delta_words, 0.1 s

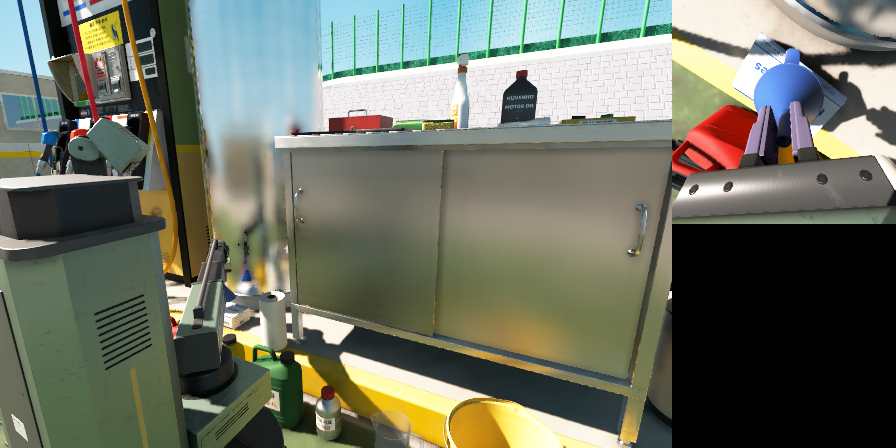R -583 623 1554, -8 96 28, 96 0 28, 16. Base. Camera 848, 0 22 98, 100 2 0

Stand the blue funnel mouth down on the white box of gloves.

R down 27 tipaway 1 close 3
